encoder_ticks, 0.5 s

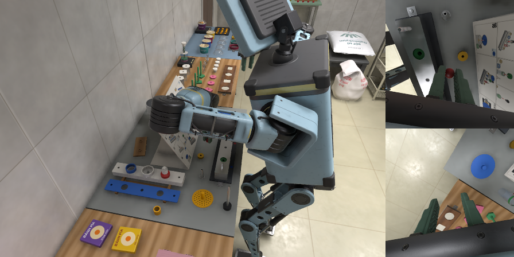R joints 100 98 -62 141 -75 101 -100, 255 -397 283, 0 -1 -100, 59 81 0, 40. L joints 125 25 -116 130 90 -66 -2, 314 85 150, 0 -1 -100, 97 -25 0, 17. Torso joints 467. Base. Camera 47 881 916, 30 -71 -64, -93 -37 -3
3182,3168,1344,3652,1200,3199,912,40,3467,2332,734,3530,3068,1295,2020,17,467,0,0,2048

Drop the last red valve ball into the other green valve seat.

3181,3160,1344,3649,1198,3201,916,40,3466,2335,732,3526,3070,1295,2013,14,467,-70,-40,2143
